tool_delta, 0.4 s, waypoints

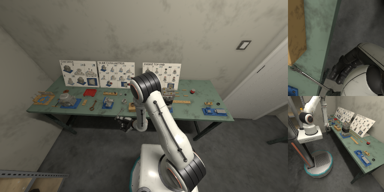R -230 827 419, -91 9 40, 8 100 -4, 27, tips 22 43 177, 33 90 178, 9 91 178, -14 57 94, -30 55 84. Base. Head 3 49. Camera 1632, 0 76 65, 100 0 0

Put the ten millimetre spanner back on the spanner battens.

R501500531501501501501t500500500m500500500r500500501l500500501 B500500500 E501500
